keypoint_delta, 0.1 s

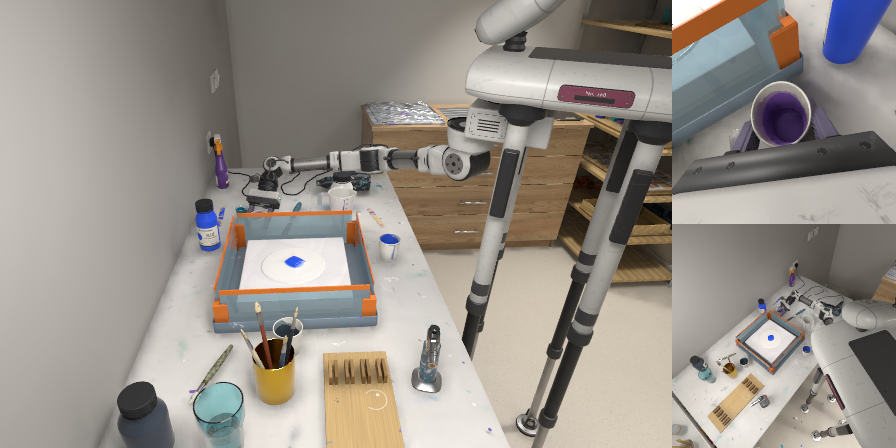R -266 755 1317, -21 64 -74, -96 0 27, 57. Base. Camera 797, 1 50 87, 100 -1 0

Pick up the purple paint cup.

R500501500496499501504499499 B500500500
